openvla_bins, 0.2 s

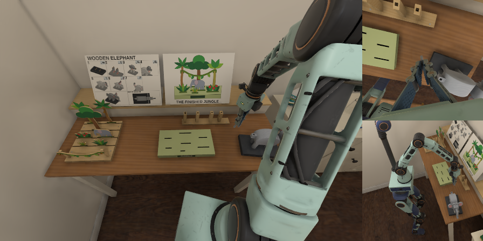R 305 3 729, 0 63 78, 87 -38 31, 6. Base. Camera 747, 0 -63 -78

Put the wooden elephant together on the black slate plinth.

140 135 118 129 90 82 0 128 128 128
